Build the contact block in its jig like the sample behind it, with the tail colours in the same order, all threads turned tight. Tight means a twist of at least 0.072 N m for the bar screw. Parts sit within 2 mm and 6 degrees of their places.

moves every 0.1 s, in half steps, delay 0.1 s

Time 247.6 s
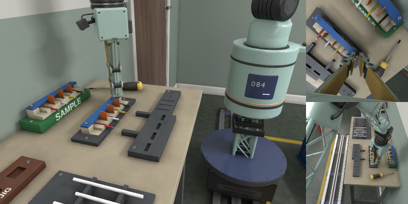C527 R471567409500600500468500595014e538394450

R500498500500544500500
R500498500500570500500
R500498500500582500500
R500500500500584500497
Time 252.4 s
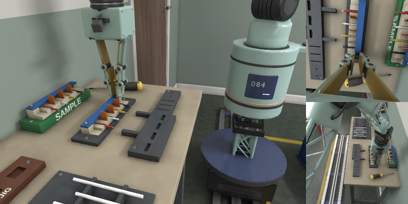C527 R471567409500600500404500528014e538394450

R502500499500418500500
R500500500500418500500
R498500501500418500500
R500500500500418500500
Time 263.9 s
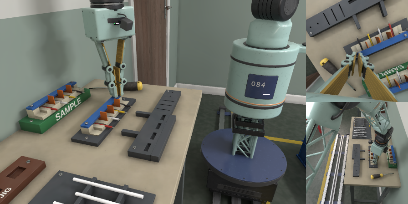C527 R471567409500600500423500436007e538394450

R502508499500532500500
R502508499500548500500
R502508499500556500500
R500508500500556500500
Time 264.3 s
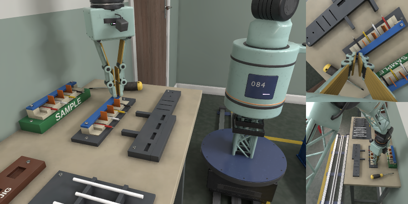C527 R471567409500600500409500458007e538394450

R500508500500556500500
R500508500500556500500
R500508500500556500500
R500508500500556500500
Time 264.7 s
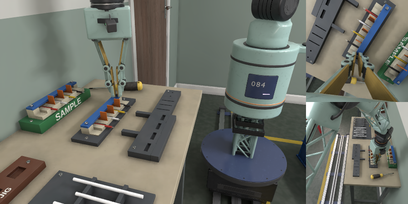C527 R471567409500600500400500496007e538394450

R500508500500556500500
R500508500500554500500
R500508500500536500500
hold
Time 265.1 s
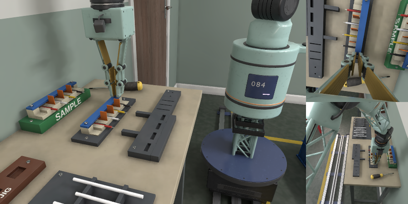C527 R471567409500600500406500533007e538394450

hold
hold
hold
hold
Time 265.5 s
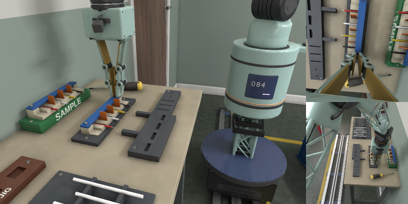C527 R471567409500600500406500535007e538394450

hold
R500500500500500500500
hold
hold
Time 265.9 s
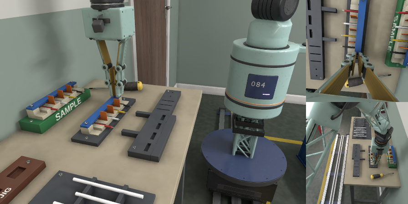C527 R471567409500600500406500534007e538394450

hold
R500500500500500500510
R500500500500500500507
hold
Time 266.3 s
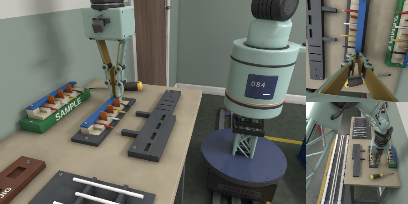C527 R471567409500600500406500534009e538394450

hold
R500500500
R500494500500502500500
R500486500
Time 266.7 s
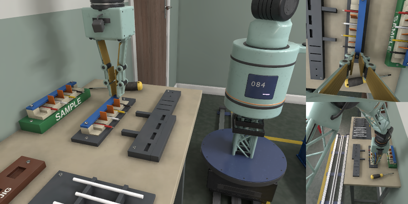C527 R471567409500600500406500535014e538394450

R500480500
R500480500
hold
R499496498
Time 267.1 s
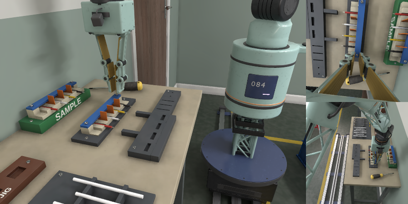C527 R471563409500600500406500535015e540392451

hold
hold
hold
hold
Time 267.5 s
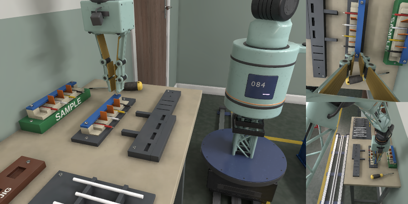C527 R471563409500600500406500535015e540392451

hold
hold
R501484502500500500525
R504464499
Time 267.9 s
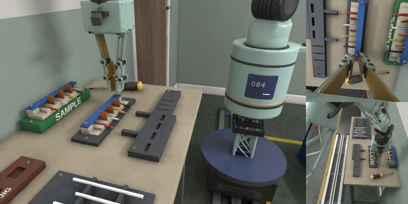C527 R471563409500600500406500535015e540392451

R515442496
R526434491
R540428487
R548428484
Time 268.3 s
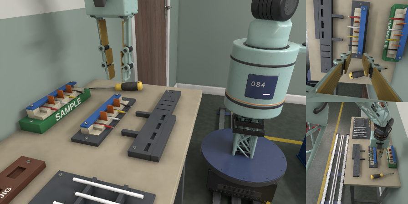C527 R475551408499600500406499535039e547386453

R551430484
R548434484
R539448488
R527466492
